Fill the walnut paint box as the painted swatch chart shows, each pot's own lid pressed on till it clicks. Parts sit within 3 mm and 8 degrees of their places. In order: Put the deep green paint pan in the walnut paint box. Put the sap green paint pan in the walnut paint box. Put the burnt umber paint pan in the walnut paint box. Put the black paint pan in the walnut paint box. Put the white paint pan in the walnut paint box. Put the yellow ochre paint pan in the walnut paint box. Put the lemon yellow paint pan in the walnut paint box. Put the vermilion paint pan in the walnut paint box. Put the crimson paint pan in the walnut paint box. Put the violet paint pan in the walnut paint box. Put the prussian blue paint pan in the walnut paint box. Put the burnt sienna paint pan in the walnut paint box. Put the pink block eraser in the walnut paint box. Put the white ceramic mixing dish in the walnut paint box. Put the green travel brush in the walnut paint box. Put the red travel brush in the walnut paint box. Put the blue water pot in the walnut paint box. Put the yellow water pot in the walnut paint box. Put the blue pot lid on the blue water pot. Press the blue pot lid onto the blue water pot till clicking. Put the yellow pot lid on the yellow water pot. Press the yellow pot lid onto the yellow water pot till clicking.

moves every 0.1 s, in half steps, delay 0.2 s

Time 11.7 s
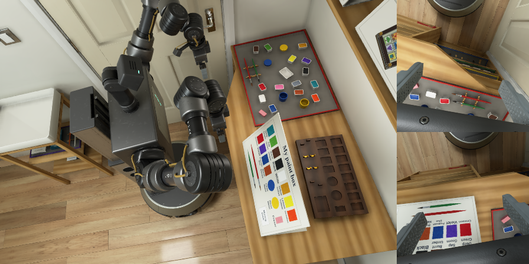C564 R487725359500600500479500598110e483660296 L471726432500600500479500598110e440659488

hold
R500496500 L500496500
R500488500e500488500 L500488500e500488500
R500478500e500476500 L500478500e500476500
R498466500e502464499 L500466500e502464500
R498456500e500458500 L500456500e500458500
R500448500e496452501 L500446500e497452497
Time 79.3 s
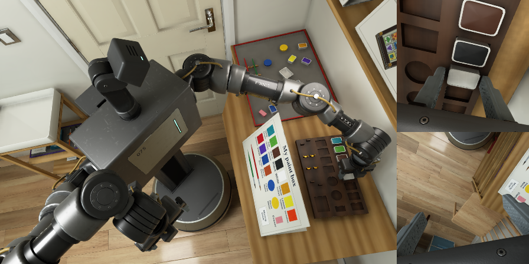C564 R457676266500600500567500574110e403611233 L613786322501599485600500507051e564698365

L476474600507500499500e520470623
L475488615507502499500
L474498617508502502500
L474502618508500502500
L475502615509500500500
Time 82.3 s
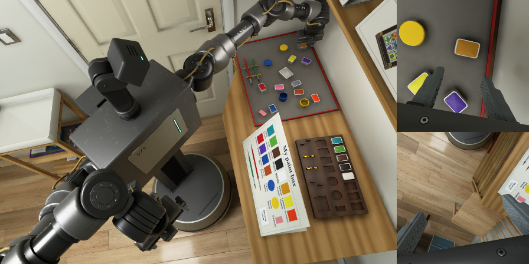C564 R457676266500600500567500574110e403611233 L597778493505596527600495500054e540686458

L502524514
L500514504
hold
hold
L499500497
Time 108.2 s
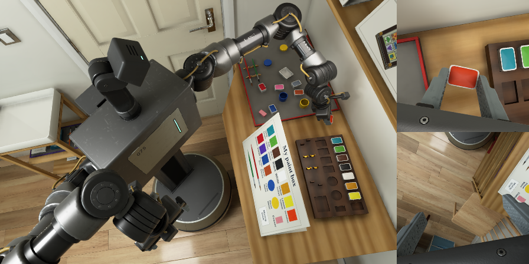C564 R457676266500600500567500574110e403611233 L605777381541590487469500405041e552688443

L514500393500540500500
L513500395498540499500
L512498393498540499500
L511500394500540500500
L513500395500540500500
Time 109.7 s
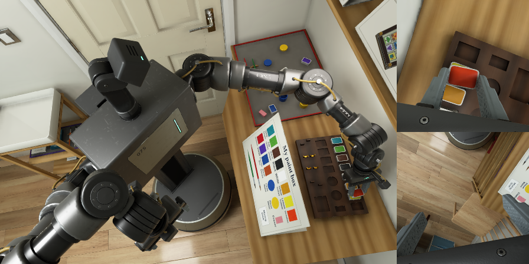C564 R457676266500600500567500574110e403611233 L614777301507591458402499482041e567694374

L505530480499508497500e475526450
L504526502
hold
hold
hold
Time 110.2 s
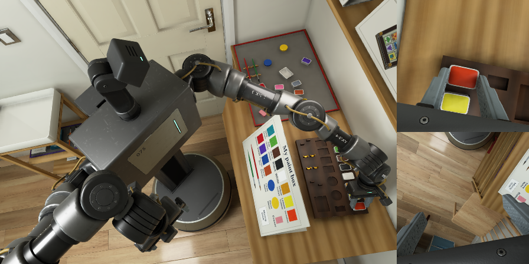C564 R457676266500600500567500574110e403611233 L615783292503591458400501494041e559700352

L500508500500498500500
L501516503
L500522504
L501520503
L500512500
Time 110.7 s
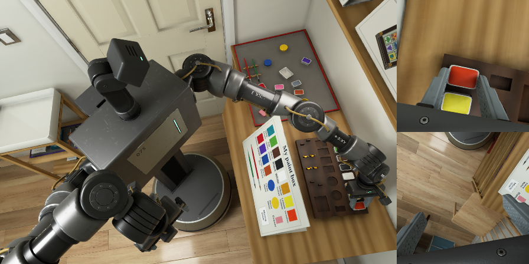C564 R457676266500600500567500574110e403611233 L616785292503590458400501493041e559701352

hold
hold
hold
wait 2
L502502501
hold
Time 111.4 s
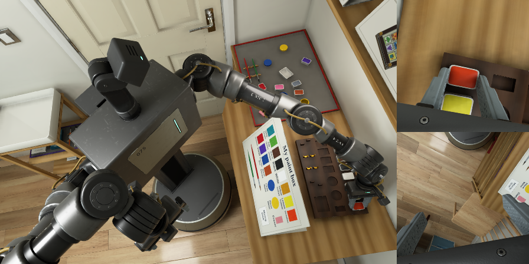C564 R457676266500600500567500574110e403611233 L616787292503590457400500493041e558703350

hold
hold
hold
L500502500500500500510
hold
hold
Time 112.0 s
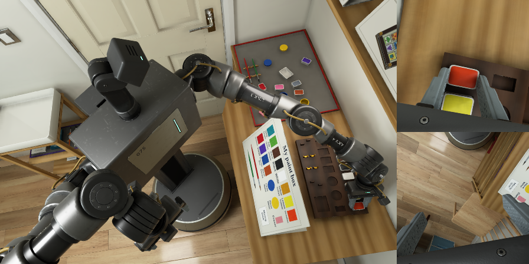C564 R457676266500600500567500574110e403611233 L616787292503590457400500493041e557704350

L500500500
L498486504
L498460508502498501500
L497448534504498502494
L488462574506496501500
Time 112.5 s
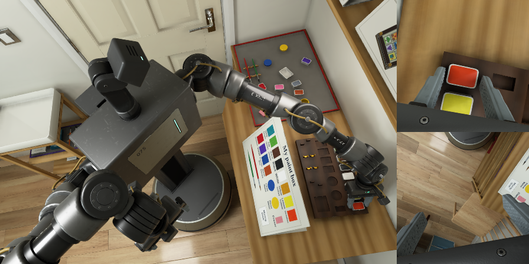C564 R457676266500600500567500574110e403611233 L616786293503590457400500493051e558703351

L483480608506496501500
L479490621508496502494
L475498619508494502500
L472500617508494502500
L468500616510494503500
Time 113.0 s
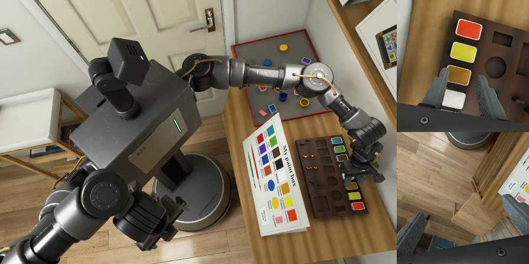C564 R457675266500600500567500574110e403611233 L612779315504593463401500489039e568692379

L465502614510494503500
L463502613510494503500
L461502617510494503500
L459500611508496502500
L455500611508496502500
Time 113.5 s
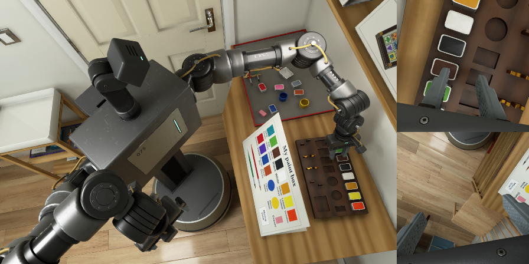C564 R457676266500600500567500574110e403611233 L604779344505595471401501483039e567689408

L450500611510494503500
L450500607509494504500
L445502609509494504500
L444502606510494503500
L440500604510494503500
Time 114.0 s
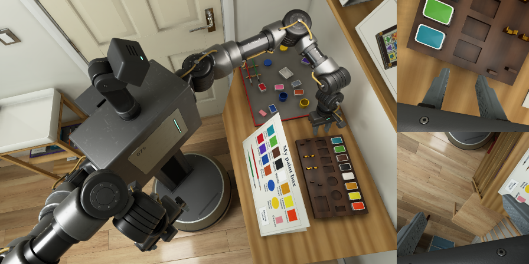C564 R457676266500600500567500574110e403611233 L592779372505597478402500479039e559687433

L439498602510494503500
L436500600509494504500
L433500596507494503500
L430500597508494502500
Re500500500 L429500596510494503500e426494564
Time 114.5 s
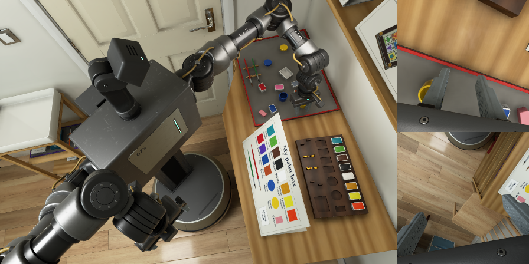C564 R457676266500600500567500574110e403611233 L576779399504599486404500473039e545685453

L426500593509494504500e424496561
L424500588507496503500e421494557
L420500592509496504500e416488553
L419500589509494504500e414486549
L420500583507494503500e413484542
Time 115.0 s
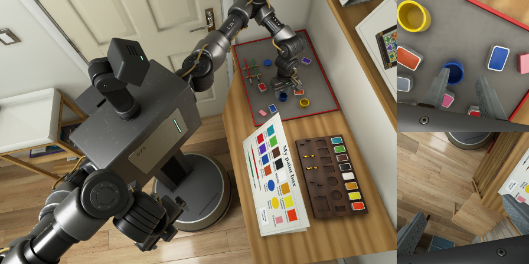C564 R457676266500600500567500574110e403611233 L558779423503600494405500469039e526683470

L427500573508494502500e418484536
L442506554505496503500
L467520531504498502500
L488526512
hold
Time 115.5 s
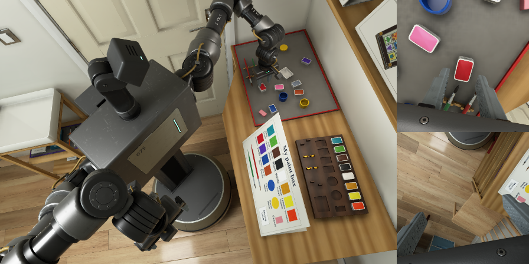C564 R457675266500600500567500574110e403611233 L540780441500600499406500465039e505680480

hold
hold
hold
L500500500
L502504501
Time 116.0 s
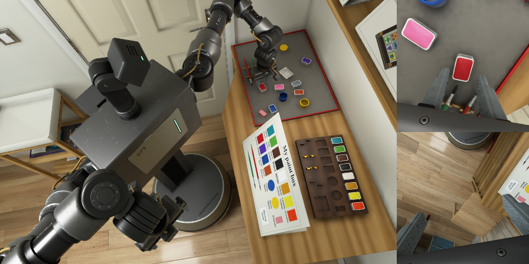C564 R457676266500600500567500574110e403611233 L539783442500600500406500465039e505680480

L503518499
L504532497
L501538498
L500532500e512514497
L498518499e504510497
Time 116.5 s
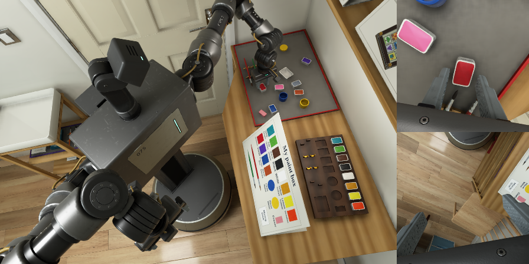C564 R457676266500600500567500574110e403611233 L540787442500600500406500465039e507681479

Le500506500
hold
L500500500500500500494
hold
hold
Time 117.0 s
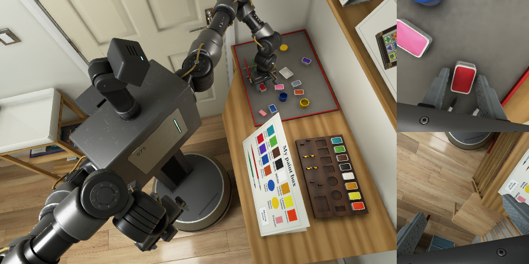C564 R457676266500600500567500574110e403611233 L539791442500600500406500465039e509683479

L500500500500500500494
hold
L500500500500500500494
hold
hold
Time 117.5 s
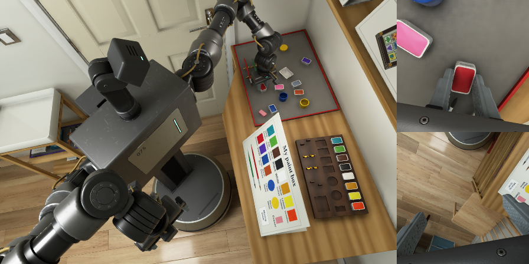C564 R457676266500600500567500574110e403611233 L540791442500600500406500465028e509683479

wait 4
L498500499
hold
hold
hold
L502470496500498500500
L509444491500496500500
L534436472502484501500
L558446450502472501500e556504476
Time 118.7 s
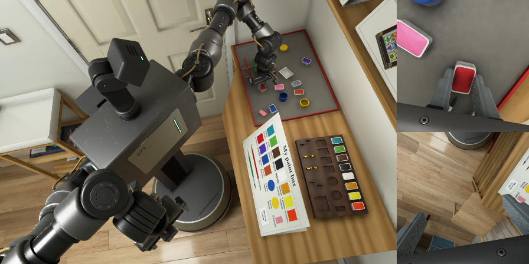C564 R457676266500600500567500574110e403611233 L540789441500600500407500464027e508682479

L576466430500464500500
L583488425500460500500
L581500420500458500500
L577500420500460500500
L570500416500460500500
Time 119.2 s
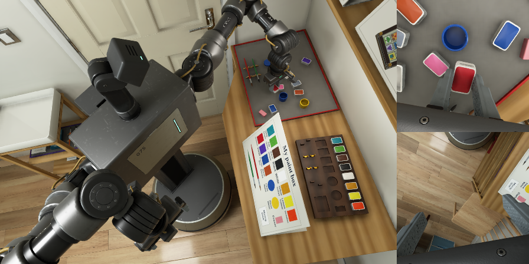C564 R457676266500600500567500574110e403611233 L554778429500600500418500443027e522682472

L569498413501458498500
L564500413501460498500
L563500411501460498500
L558500408500460500500
L557500405500458500500e563502413
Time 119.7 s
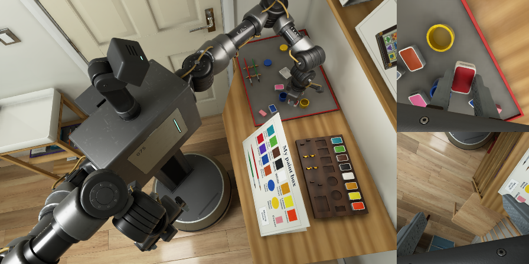C564 R457676266500600500567500574110e403611233 L572778407500600500444500417027e544685454

L552500403500458500500
L550498402501458498500
L545500398501458498500
L545500399501460498500
L538504403499464497500
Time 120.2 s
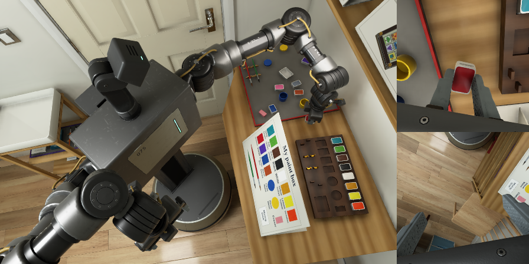C564 R457676266500600500567500574110e403611233 L586778383499600500477500403027e560686431

L529510418498468499500
L516524452500480500500
L507534481
L501528498
hold
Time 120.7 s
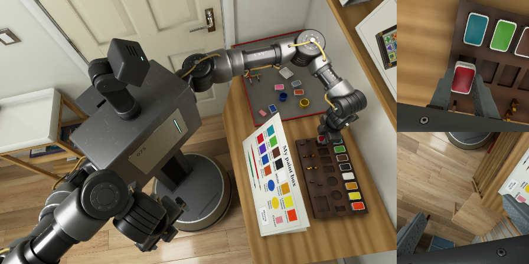C564 R457676266500600500567500574110e403611233 L595780361499600500507500400027e567690409

hold
hold
hold
hold
L498508499
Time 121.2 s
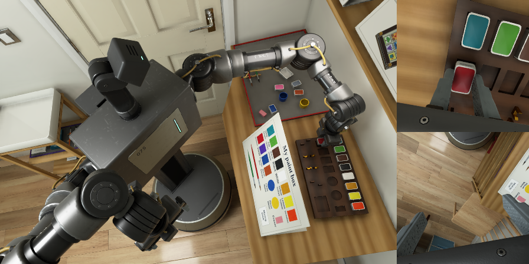C564 R457676266500600500567500574110e403611233 L595784361500600500507500400027e567691408

L498516499
L498520499
L498518499
hold
L500504500
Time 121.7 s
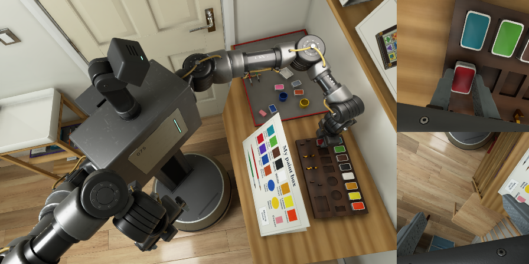C564 R457676266500600500567500574110e403611233 L595787361500600500507500400027e567693408

hold
hold
L500500500500500500510
hold
hold
hold
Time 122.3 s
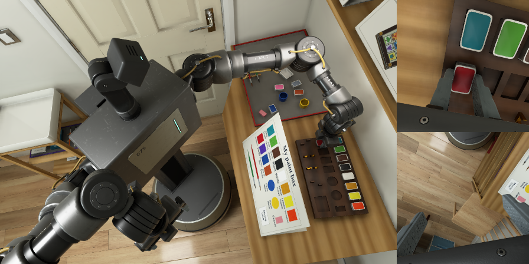C564 R457676266500600500567500574110e403611233 L595788361500600500507500400027e567693407

L499486502
L499462506
L501450530499494497516
L502456565500486496500
L502474597502480492500e475476588
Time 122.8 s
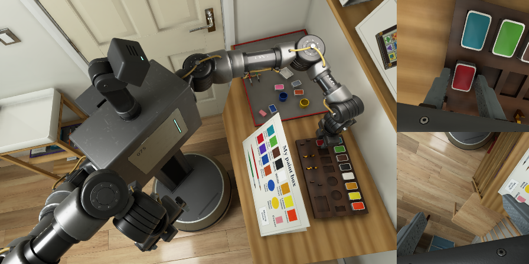C564 R457676266500600500567500574110e403611233 L595785361500600500507500400037e567692409

L504488611502476492500
L505498614502476492500
L504502615502476492500
L503500613502476492500
L503498613504476493500
